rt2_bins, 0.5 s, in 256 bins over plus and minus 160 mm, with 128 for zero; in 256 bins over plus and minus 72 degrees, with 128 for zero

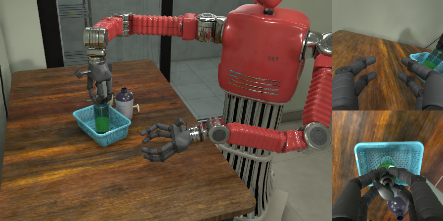R 512 -467 147, 0 0 -100, -38 -93 0, 2, tips 19 -9 146, 18 9 146, -18 9 146, -18 -10 146. L 621 -213 99, 50 -84 -23, -80 -55 26, 49, tips 18 34 146, 18 -31 147, -18 -31 147, -18 30 146. Camera 1435 248 784, -78 -37 -51, -45 89 3

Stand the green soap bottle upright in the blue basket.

0 128 128 117 128 128 128 254 129 129 128 128 126 127 128 126 128 128 129 128 105 79 140 127 158 138 195 128 124 127 128 133 127 128 134 127 128 123 127
